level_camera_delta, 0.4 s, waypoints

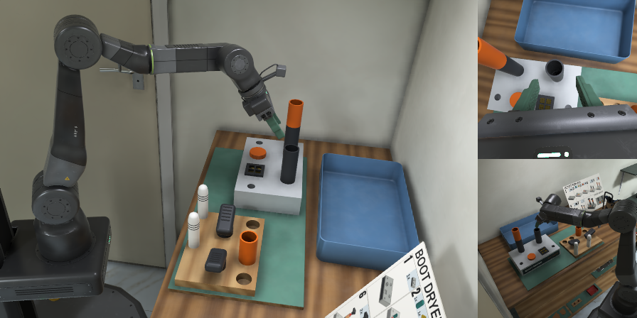R 134 614 1093, 55 83 5, 8 0 -100, 60. Base. Camera 1673, 3 55 83, 100 -5 0

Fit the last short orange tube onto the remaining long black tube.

R460548371500536501500 B500500500
